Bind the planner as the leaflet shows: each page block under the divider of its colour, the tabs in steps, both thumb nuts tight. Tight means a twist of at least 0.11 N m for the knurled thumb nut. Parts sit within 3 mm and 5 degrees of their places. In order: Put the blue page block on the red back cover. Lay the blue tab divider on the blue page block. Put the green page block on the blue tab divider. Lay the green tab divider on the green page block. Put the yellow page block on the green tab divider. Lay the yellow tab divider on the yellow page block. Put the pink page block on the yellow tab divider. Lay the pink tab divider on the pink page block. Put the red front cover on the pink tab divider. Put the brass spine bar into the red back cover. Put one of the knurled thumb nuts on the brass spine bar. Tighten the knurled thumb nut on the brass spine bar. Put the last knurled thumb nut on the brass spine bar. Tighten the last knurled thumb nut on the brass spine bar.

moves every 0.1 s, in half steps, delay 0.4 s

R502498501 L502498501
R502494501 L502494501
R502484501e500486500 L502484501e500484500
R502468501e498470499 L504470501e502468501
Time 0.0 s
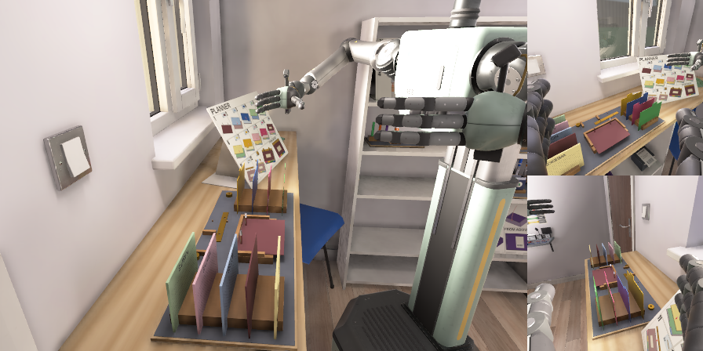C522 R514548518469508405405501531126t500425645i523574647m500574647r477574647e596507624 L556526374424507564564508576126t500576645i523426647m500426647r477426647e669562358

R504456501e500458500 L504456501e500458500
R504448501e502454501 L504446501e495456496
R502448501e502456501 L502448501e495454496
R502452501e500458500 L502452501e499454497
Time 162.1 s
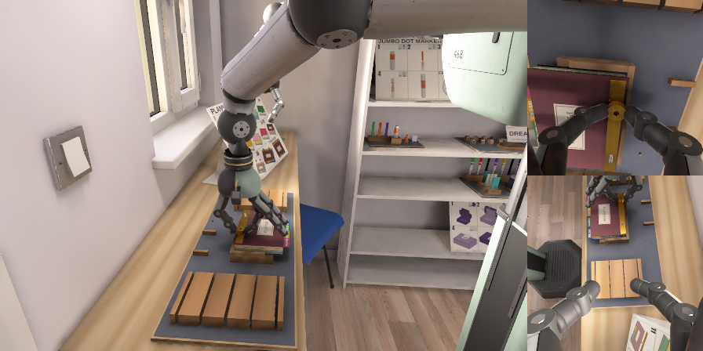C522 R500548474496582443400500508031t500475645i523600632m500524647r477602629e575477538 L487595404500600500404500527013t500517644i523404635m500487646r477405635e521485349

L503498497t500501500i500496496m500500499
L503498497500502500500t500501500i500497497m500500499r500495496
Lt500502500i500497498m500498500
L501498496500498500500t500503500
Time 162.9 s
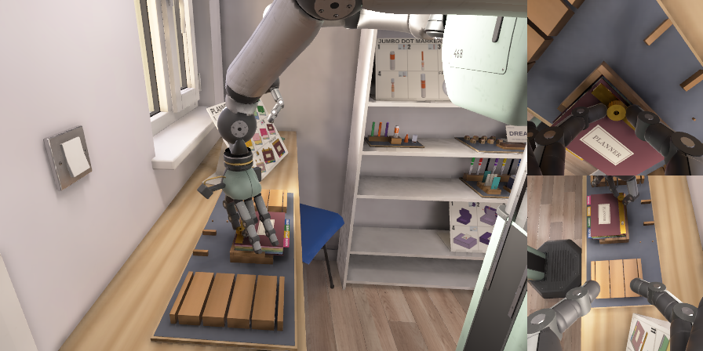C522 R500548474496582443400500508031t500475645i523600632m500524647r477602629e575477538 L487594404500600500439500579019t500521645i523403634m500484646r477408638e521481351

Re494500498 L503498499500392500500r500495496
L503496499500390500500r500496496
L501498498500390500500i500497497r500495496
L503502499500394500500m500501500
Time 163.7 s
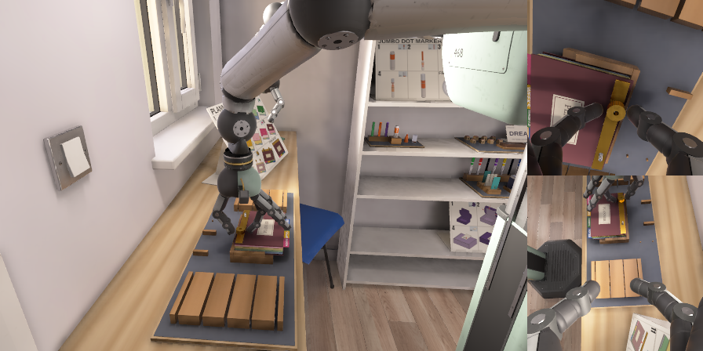C522 R500548474496582443400500508031t500475645i523600632m500524647r477602629e575476538 L487595404500600500405500468025t500522645i523399631m500479647r477399631e521491346

L503498497500570500500t500496498i500501501m500508497r500501501
L503498497499596502500t500488495i500505505m500519491r500504503
L503498497499606502500t500481491i500506505m500529484r500506505
L501498496502608501500i500506505m500527486r500506505e496468516
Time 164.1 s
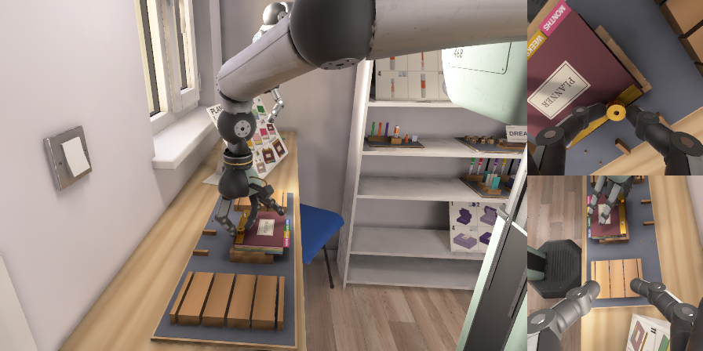C522 R500548474496582443400500508031t500475645i523600632m500524647r477602629e575476538 L487595404500600500421500439018t500519645i523398629m500484647r477397629e522493346

L501498496502610501500t500480492i500506505m500529485r500506505
L501496496500608500500t500483493i500505504m500525487r500505504
L501496496500592500500t500493498i500501501m500511496r500501500
L501498496500566500500t500501500i500497498m500499500r500497497
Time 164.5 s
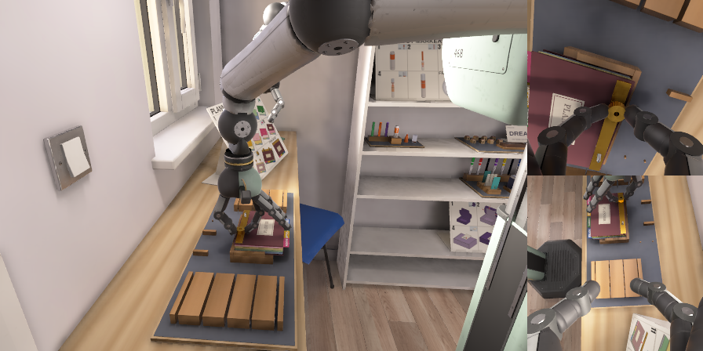C522 R500548474496582443400500508031t500475645i523600632m500524647r477602629e575476538 L487595404500600500400500507013t500518644i523402633m500487645r477402633e521487348

L503498497500520500500
L503498497500472500500t500501500
L503498497500432500500i500497498m500500499r500498499
L503498499500404500500t500502500m500499500
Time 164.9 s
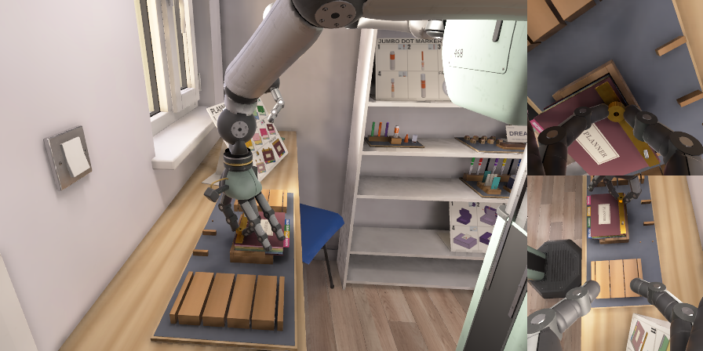C522 R500548474496582443400500508031t500475645i523600632m500524647r477602629e575476538 L487595404500600500430500572014t500518644i523406636m500486646r477406636e521481351

L503498499500392500500t500501499i500498498
L503498499500390500500t500501499i500501500m500499500e500530496
L503498499500392500500i500501500
L502498501500392500500t500502501i500495496m500499501r500496496
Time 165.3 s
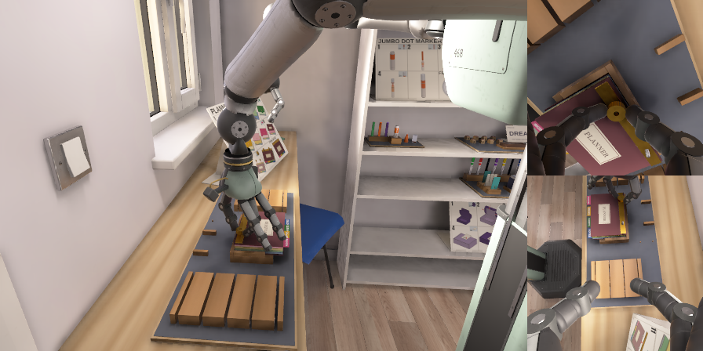C522 R500548474496582443400500508031t500475645i523600632m500524647r477602629e575476538 L487595404500600500413500549018t500520644i523403634m500484646r477402633e521485349

L503500499500408500500t500498502m500502501
L501500498500434500500
L501498498500480500500t500497501
L503498497500528500500m500501500
